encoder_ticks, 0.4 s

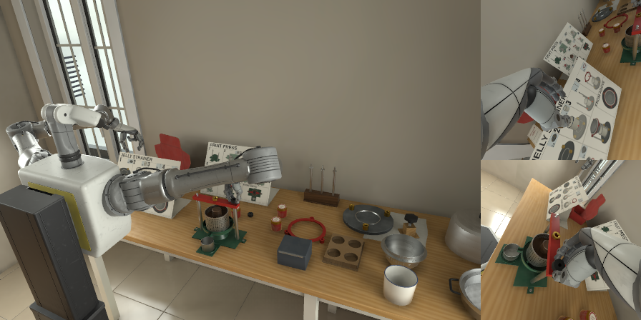R joints 82 89 -106 105 -43 37 111, 523 -317 221, -1 -1 -100, 36 93 -1, 22, tips 15 31 134, 27 68 136, 7 69 134, -11 46 60. L joints 61 85 -51 121 90 -56 14, 605 309 343, 0 0 -100, -78 63 0, 42, tips 14 -22 134, 25 -80 135, 7 -80 135, -11 -43 71. Torso joints 780. Base. Camera -560 -941 995, 80 43 -43, 44 -89 -6
2976,3062,843,3246,1562,2466,3308,22,15,31,134,27,68,136,7,69,134,-11,46,60,2741,3016,1472,3424,3068,1408,2209,42,14,-22,134,25,-80,135,7,-80,135,-11,-43,71,780,0,0,2048

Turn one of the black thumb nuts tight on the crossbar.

3165,3084,635,3330,1287,2256,3857,8,15,34,134,26,67,135,7,68,134,-11,46,61,2742,3014,1471,3423,3067,1407,2209,42,13,-21,134,25,-80,135,7,-80,135,-11,-44,71,780,0,0,2048
